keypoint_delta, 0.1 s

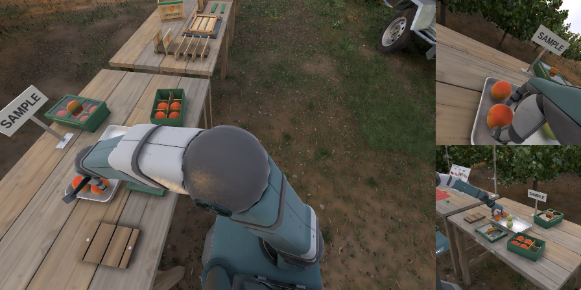R -415 544 187, -11 98 -18, -84 0 55, 32, tips 15 14 124, 15 78 125, 6 43 74. Base. Camera 594, 0 84 54, 100 0 0

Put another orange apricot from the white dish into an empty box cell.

R500505500496501503503501498t500501500i500498501m500500499
